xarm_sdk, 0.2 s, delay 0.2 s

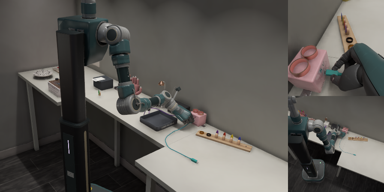R 382 -485 37, 59 -27 -76, -41 -91 1, 0, tips 11 37 124, 16 58 126, 7 45 63, -10 43 56, -22 42 51. Base. Camera -1115 -943 823, 82 43 -38, 48 -88 4
arm.set_servo_cartesian([381.9, -484.7, 37.1, 179.0, -40.3, -23.7])
arm.set_gripper_position(0)
arm.move_thumb(11.3, 37.2, 123.7)
arm.move_index(15.7, 58.1, 126.1)
arm.move_middle(6.6, 45.3, 63.0)
arm.move_ring(-10.4, 43.2, 55.8)
arm.move_little(-22.4, 42.2, 50.6)
base.move(0.0, 0.0, 0.0)

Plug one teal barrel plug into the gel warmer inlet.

arm.set_servo_cartesian([394.4, -484.1, 38.5, 179.4, -40.9, -23.3])
arm.move_thumb(18.7, 65.4, 111.2)
arm.move_index(21.9, 27.0, 110.3)
arm.move_middle(6.6, 45.2, 62.8)
arm.move_ring(-10.6, 43.0, 56.1)
arm.move_little(-21.4, 41.4, 51.3)
base.move(0.1, 0.0, 0.0)
